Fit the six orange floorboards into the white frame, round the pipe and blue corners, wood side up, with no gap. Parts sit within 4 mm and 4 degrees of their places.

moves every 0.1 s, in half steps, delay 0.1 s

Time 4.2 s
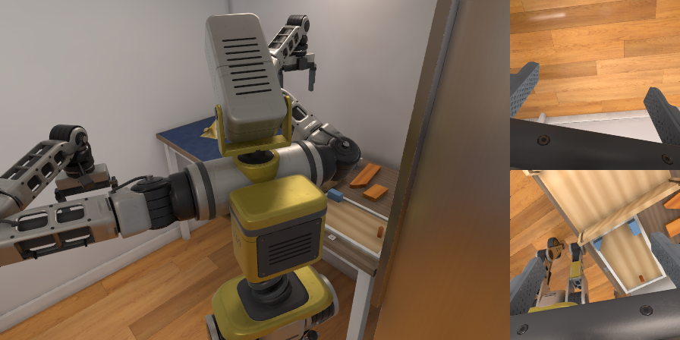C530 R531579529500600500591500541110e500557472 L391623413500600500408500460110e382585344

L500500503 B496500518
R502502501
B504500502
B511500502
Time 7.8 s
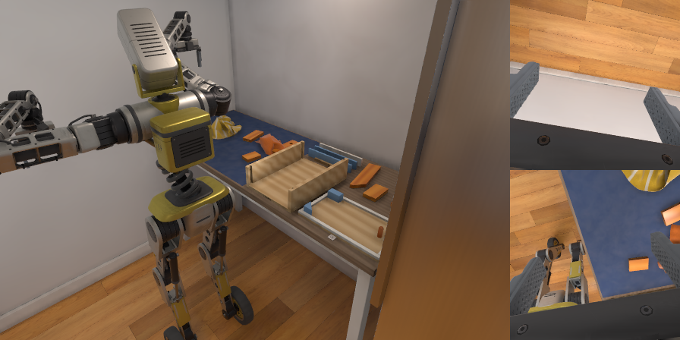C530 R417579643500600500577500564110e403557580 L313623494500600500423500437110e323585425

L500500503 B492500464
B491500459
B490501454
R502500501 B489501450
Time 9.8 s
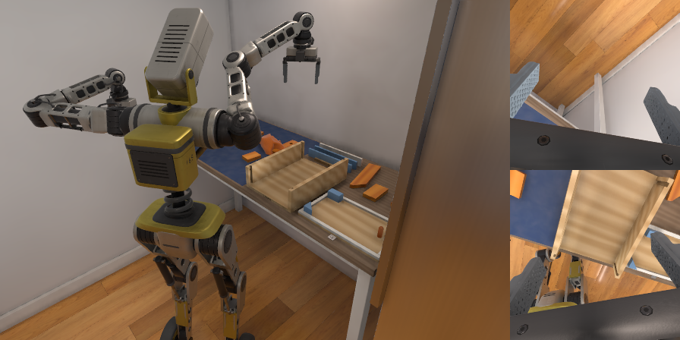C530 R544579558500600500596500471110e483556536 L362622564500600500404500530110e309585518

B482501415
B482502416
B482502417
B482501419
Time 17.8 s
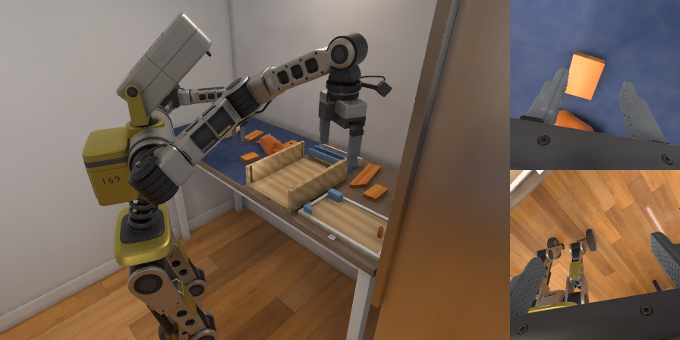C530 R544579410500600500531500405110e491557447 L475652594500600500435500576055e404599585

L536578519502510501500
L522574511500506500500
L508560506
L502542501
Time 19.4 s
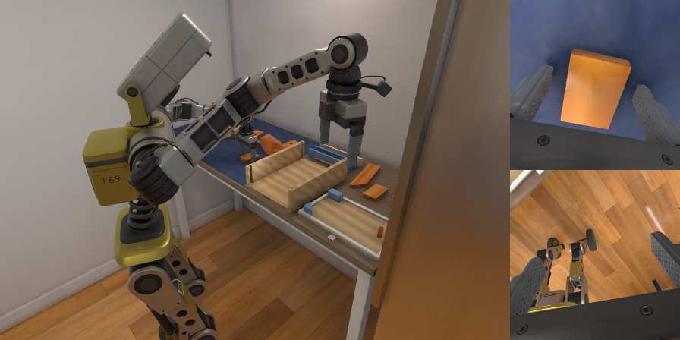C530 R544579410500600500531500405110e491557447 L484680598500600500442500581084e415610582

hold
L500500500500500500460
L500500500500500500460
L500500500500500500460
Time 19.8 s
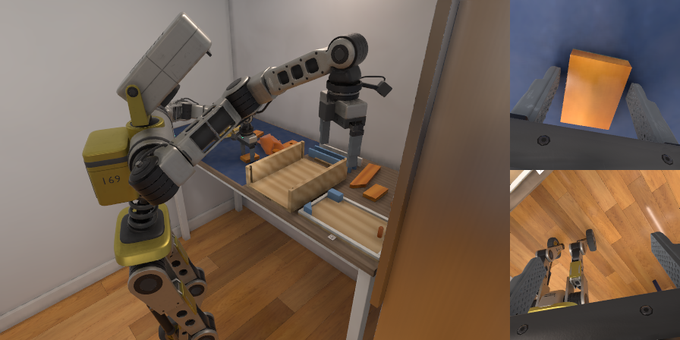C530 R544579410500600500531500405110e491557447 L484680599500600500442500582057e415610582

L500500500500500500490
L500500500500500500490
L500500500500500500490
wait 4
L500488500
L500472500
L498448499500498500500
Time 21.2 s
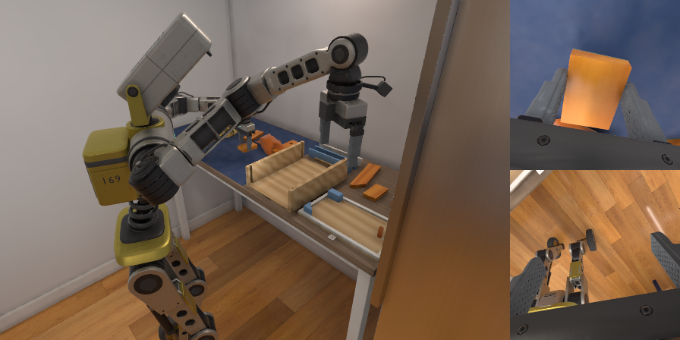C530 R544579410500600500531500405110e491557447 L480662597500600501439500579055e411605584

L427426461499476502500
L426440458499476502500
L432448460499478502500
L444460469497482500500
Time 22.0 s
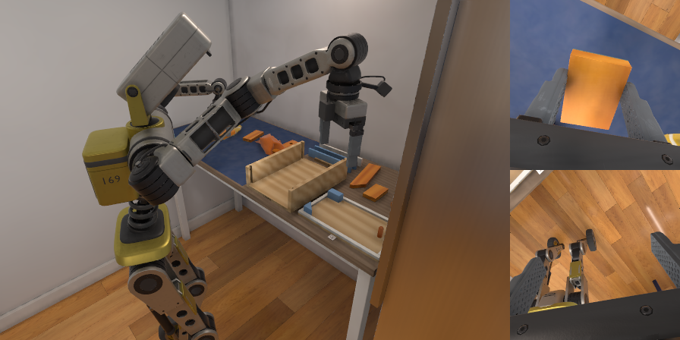C530 R544579410500600500531500405110e491557447 L457641584500600500421500561055e386588582

hold
hold
L500500500
B503500494
B508500485
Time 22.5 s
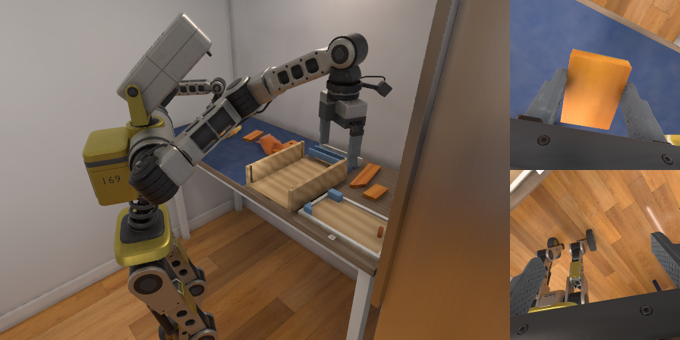C530 R544579410500600500531500405110e491557447 L457640584500600500420500560055e385588582

B515500474
R504502498 B521499463
L503500500 B526499453
L504500498 B531498444
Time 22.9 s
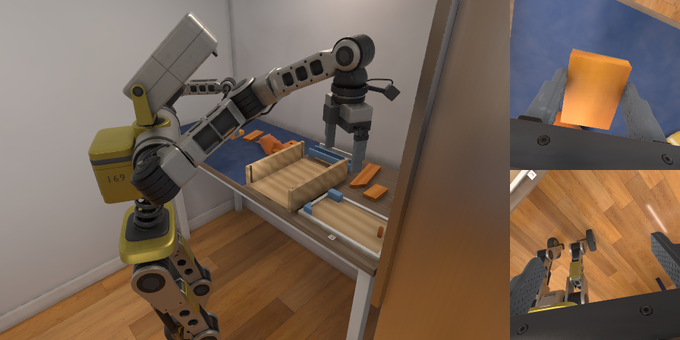C530 R546579402500600500524500403110e495557443 L471640582500600500425500566055e399588585

B535498437
R501502498 B538498431
R500502497 B541497426
B543497422
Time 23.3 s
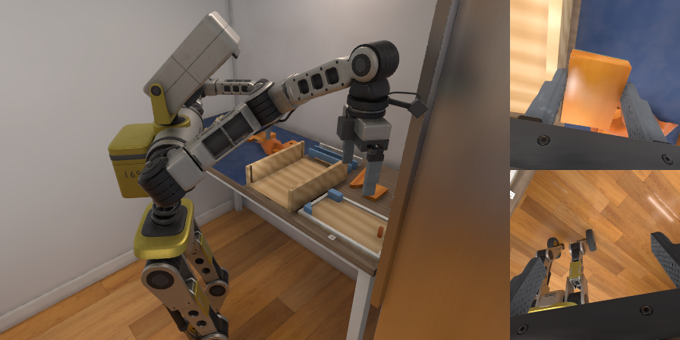C530 R548579381500600500505500400110e506557430 L509641571500600500438500579055e438588588

B544497421
L501500498 B544497421
B543497422
B541497424
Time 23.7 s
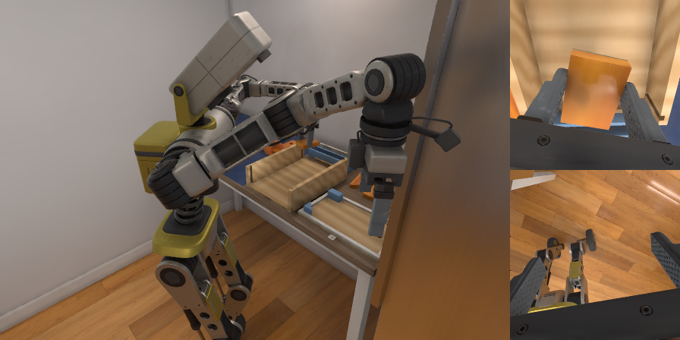C530 R546579354500600500482500402110e517557412 L552641548500600500458500591055e488588581

B539497429
B536497435
B532498442
L499498502 B527499450
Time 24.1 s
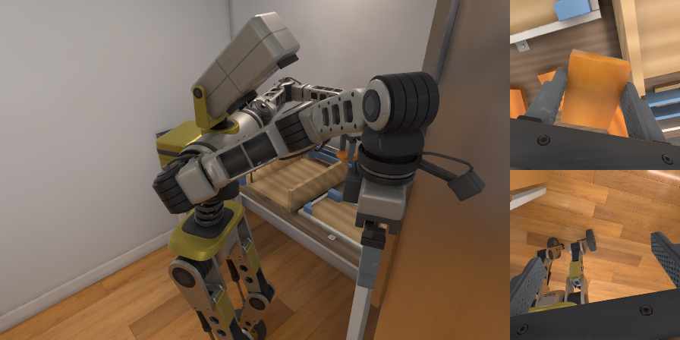C530 R538580331500600500461500408110e522557394 L586641519500600500479500598055e530588565

R499498502 B522499460
R500498503 L498498503 B517500470
B511500481
B504500492
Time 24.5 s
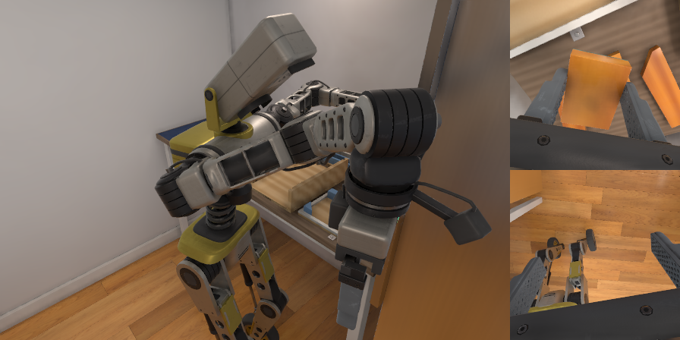C530 R531580318500600500450500413110e523557382 L602640499500600500491500600055e553588551

R500498503 L498500503
hold
hold
hold
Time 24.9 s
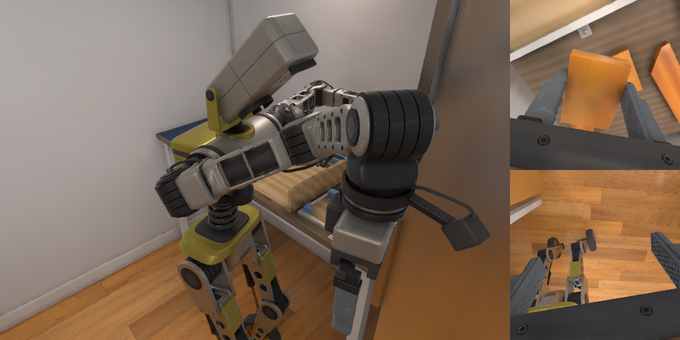C530 R530579317500600500449500414110e523557381 L603640497500600500493500600055e555588550

hold
hold
L497502490500504500500
L493508475500512500500
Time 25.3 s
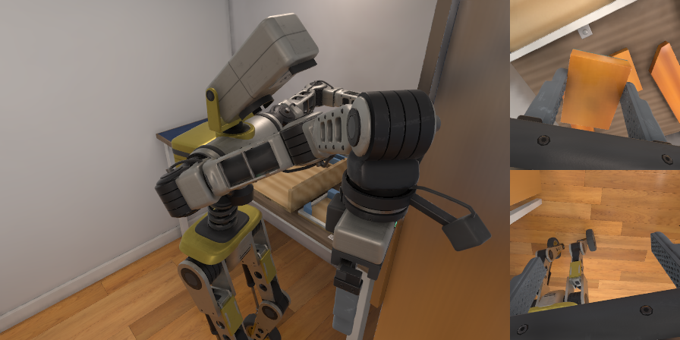C530 R530579317500600500449500414110e523557381 L604641497500600500493500600055e555588550

L487514453500522500500
L483520433500532500500
L478528415500540500500
L475532399500546500500
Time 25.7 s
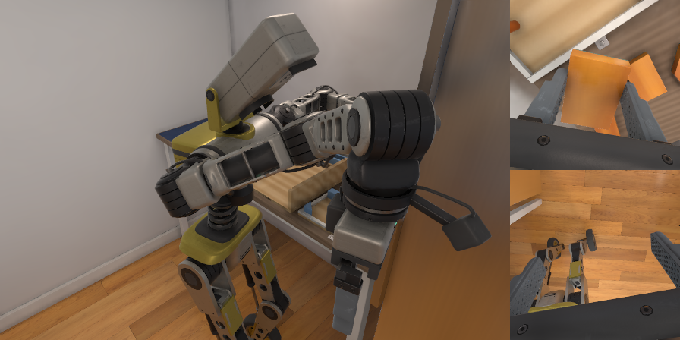C530 R530579317500600500449500414110e523557381 L601644485500600500512500599055e560592547

L473532395500550500500
L473532395500550500500
L473534395500550500500
L473532398499548502500
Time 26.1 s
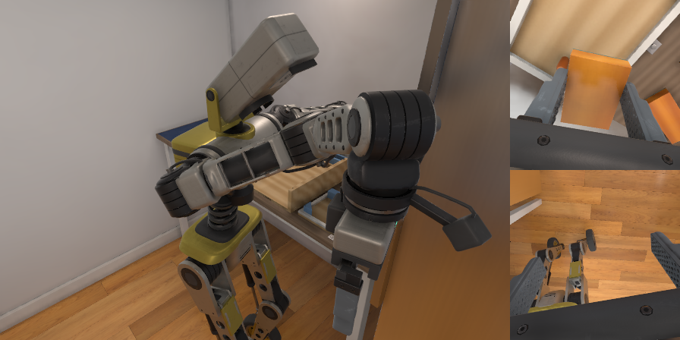C530 R530579317500600500449500414110e523557381 L595651463500600501547499588055e572603533

L476528408497544500500
L480528423498536499500
L486536445500526500500
L492544467500516500500
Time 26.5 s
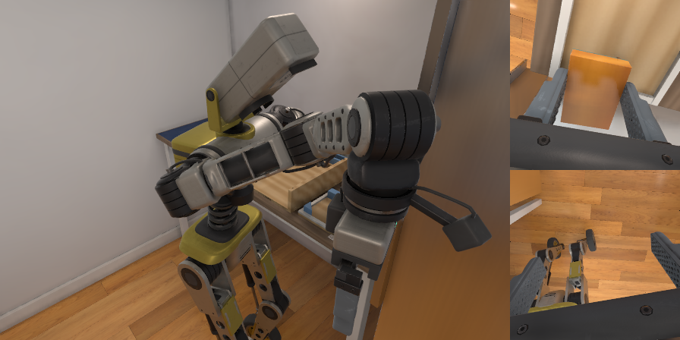C530 R530579317500600500449500414110e523557381 L590658444500600500571500570055e580612517

L495540486
L498528496
L500514500
hold
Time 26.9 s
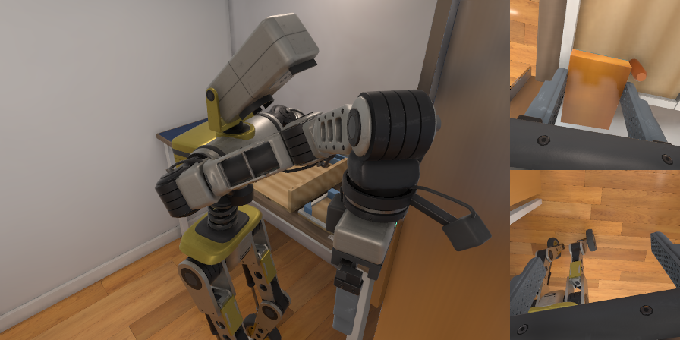C530 R530579317500600500449500414110e523557381 L589665442500600500574500567055e581616513

hold
hold
L491498508500502500500
L484498515
L481500519
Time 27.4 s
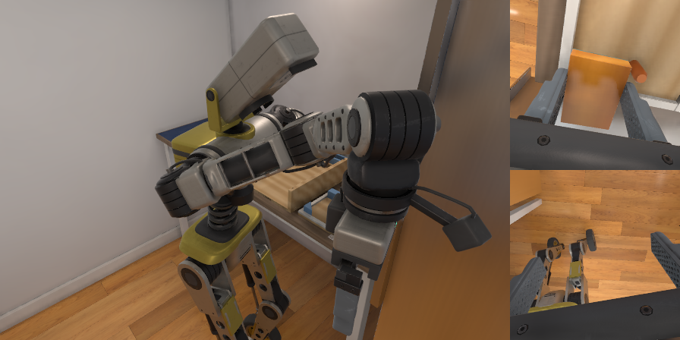C530 R531579317500600500449500414110e523557381 L589666442500600500575500566055e580616514

L483500517
L489504512
L495510506
L499520502
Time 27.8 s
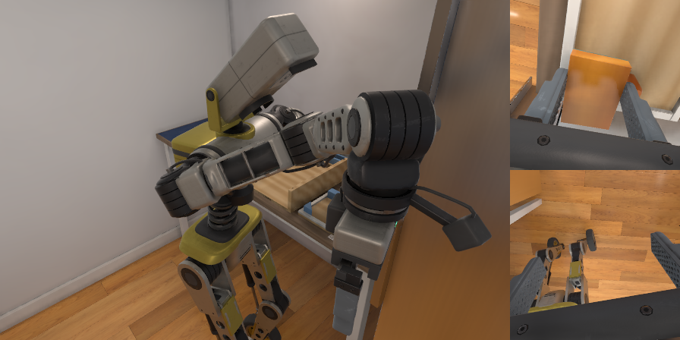C530 R530579317500600500449500414110e523557381 L585666446500600500575500566055e579615517

L500526500
L500528500
L500526500
L498526499
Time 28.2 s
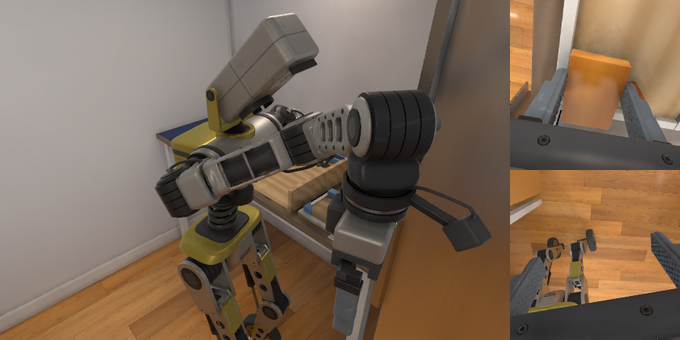C530 R530579317500600500449500414110e523557381 L585671446500600500575500566055e578617518

L500526500
L500522500
L500516500
L501508496
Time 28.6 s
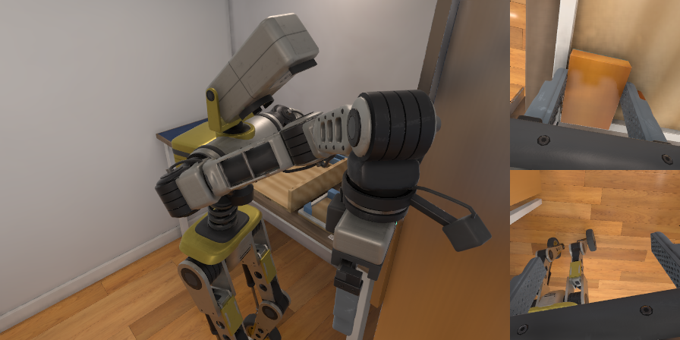C530 R530579317500600500449500414110e523557381 L585677446500600500575500566055e577619517

L500502490
hold
L500502497
hold
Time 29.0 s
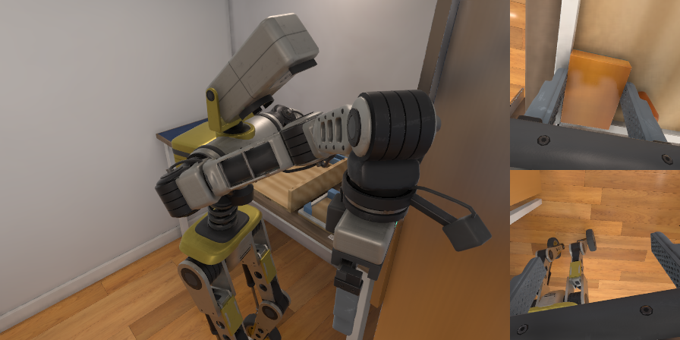C530 R531579317500600500449500414110e523557381 L585678445500600501575500566055e578620516

hold
hold
L500500500499500502510
L500500500499500502508
hold
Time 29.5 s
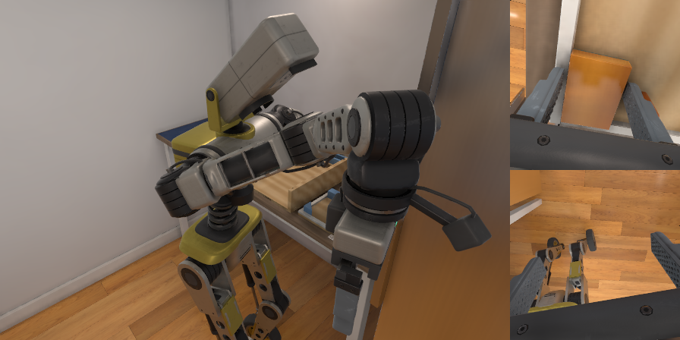C530 R530579317500600500449500414110e523557381 L585678445500600500575500566065e577620516

hold
L500496500
L500488500
L500472500
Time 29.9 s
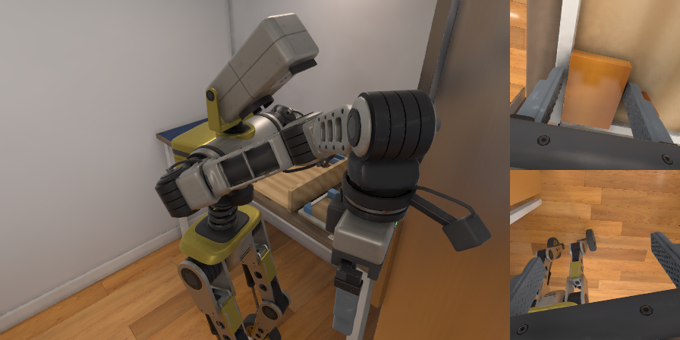C530 R530579317500600500449500414110e523557381 L585677445499600500575501566063e577619516

L500454500
L500448500
L500452500
L500462500
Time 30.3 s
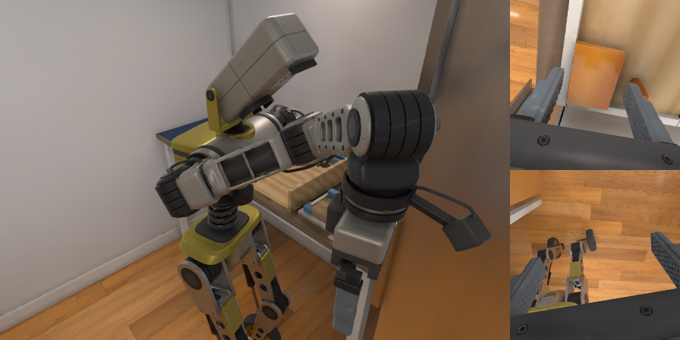C530 R530579317500600500449500414110e523557381 L585668445500600500575501566063e579617517

L500474500
L500486500
hold
hold
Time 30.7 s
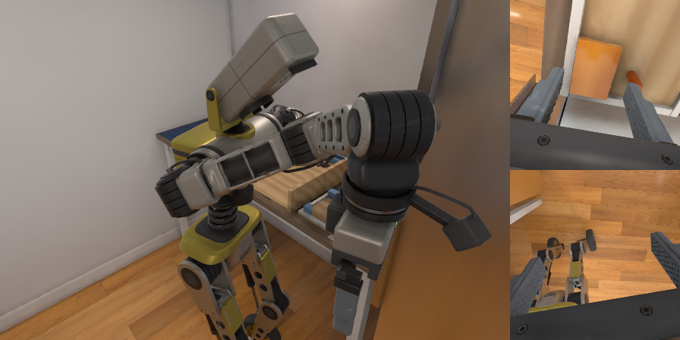C530 R530579317500600500449500414110e523557381 L585663445500600500575500566063e580615516

L500500500
hold
L502500504500496500521
L505502511500490500500
L509502524500482500500
L515502541500472500500
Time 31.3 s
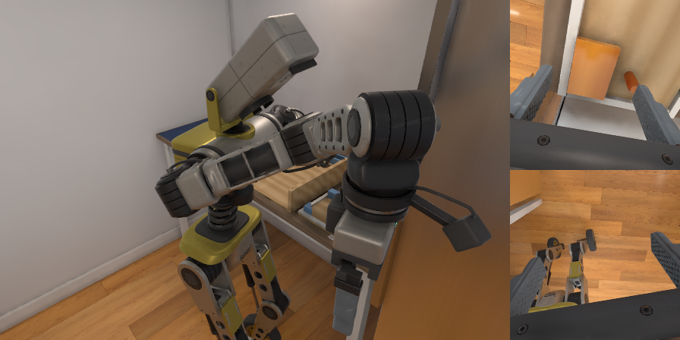C530 R530579317500600500449500414110e523557381 L586663446499600500573500569084e579614517

L525504558500458500500
L536506569500450500500
L547504574500446500500
L556504576500446500500
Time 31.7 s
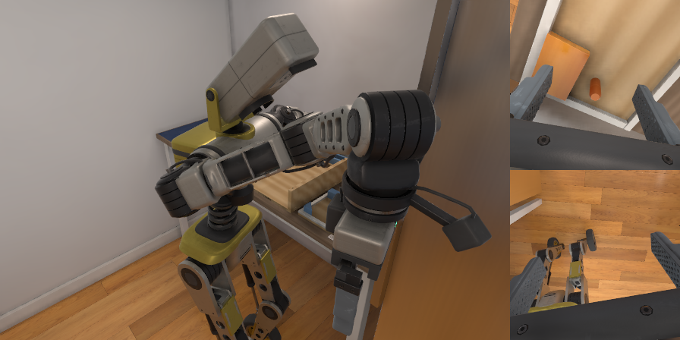C530 R530579317500600500449500414110e523557381 L591664457500600500550500586084e575610528

L566504573500448500500
L574506572500452500500
L583504569500456500500
L590504566500458500500
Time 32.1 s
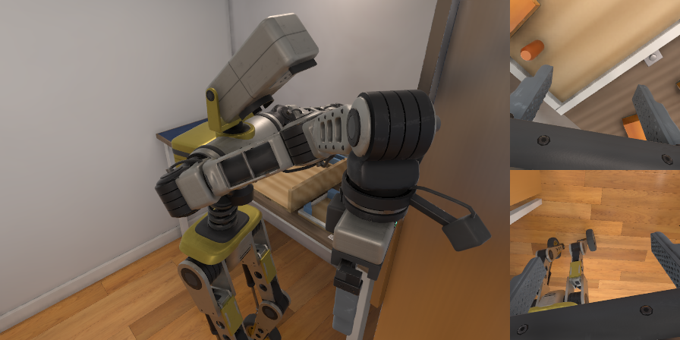C530 R530579317500600500449500414110e523557381 L604665473499600499514501599084e570605536

L597502561501462498500
L602502557501464498500
L603502556501466498500
L601502555501468498500
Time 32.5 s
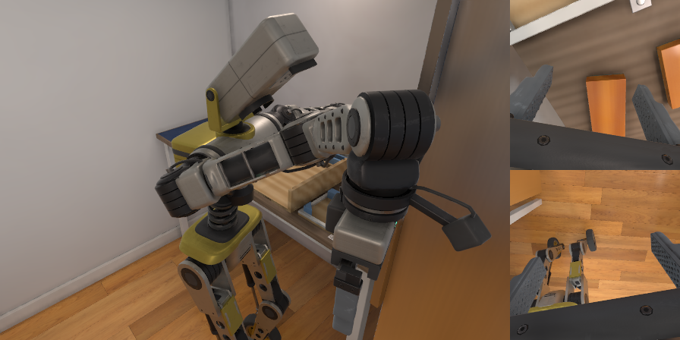C530 R530579317500600500449500414110e523557381 L625665487500600499484501599084e571605534

L595502550501470498500
L582504543501474498500
L564514532501480498500
L540530520501488498500
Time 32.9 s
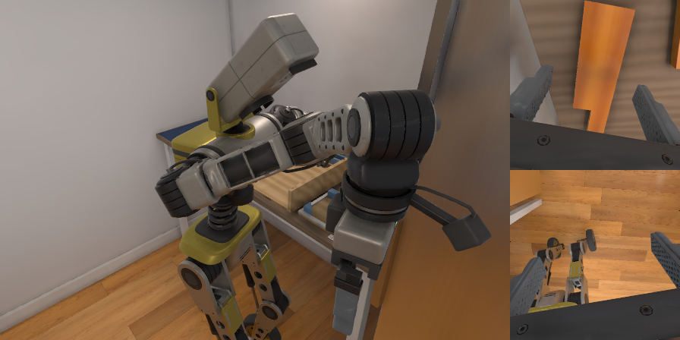C530 R530579317500600500449500414110e523557381 L645666498499600499462501592084e578608524

L521538508
L509530502501500498500
L503518500
hold
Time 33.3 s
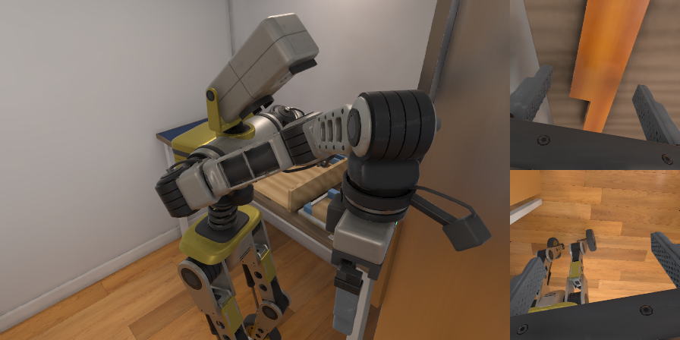C530 R531579317500600500449500414110e523557381 L650673501500600499457501590084e581610517

hold
hold
L497508500
L496518499
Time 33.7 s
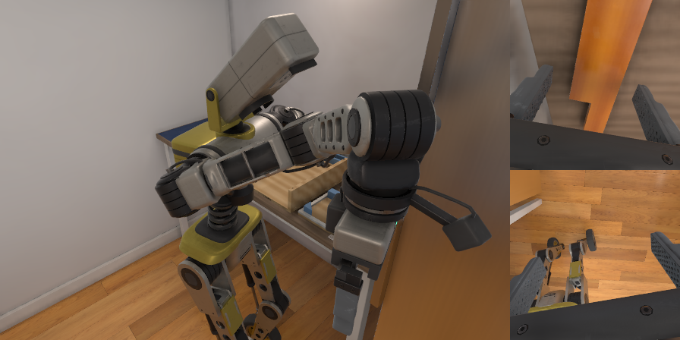C530 R530579317500600500449500414110e523557381 L651674501500600500457500590084e581610517

L494526501502500501500
L494528501
L494524501
L496516499
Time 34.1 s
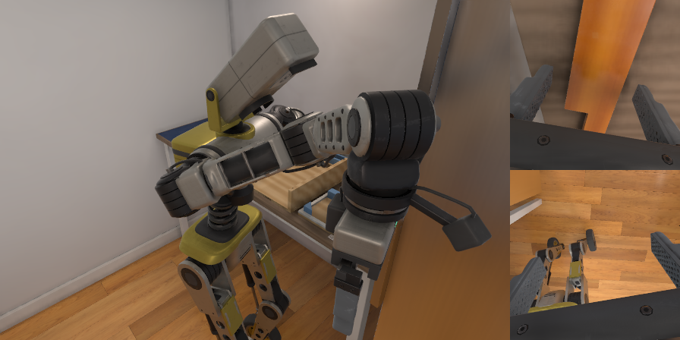C530 R530579317500600500449500414110e523557381 L650678501500600500457500590084e580612517

L498508499
hold
hold
L500500500500502500460
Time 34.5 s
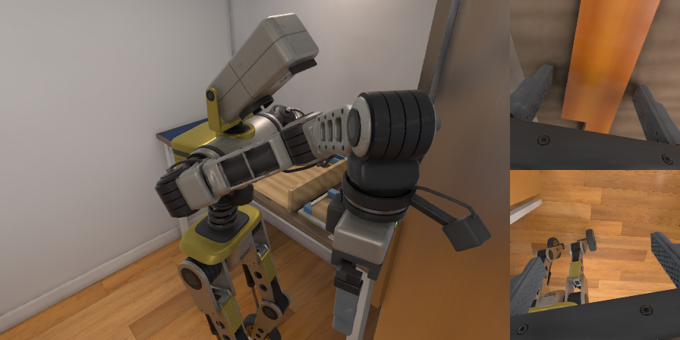C530 R530579317500600500449500414110e523557381 L649681501500600500457500590084e580613517

L500500500500502500460
L500500500500500500460
L500500500500500500490
L500500500500500500490
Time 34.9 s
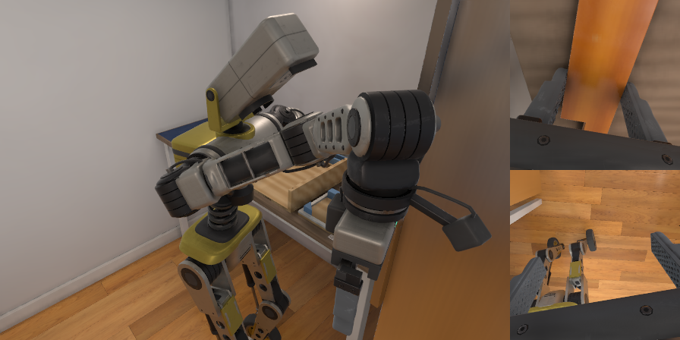C530 R530579317500600500449500414110e523557381 L649681501500600500457500590056e580613517

L500500500500500500490
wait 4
L500484500
L500466500500498500500
L502438501500496500500
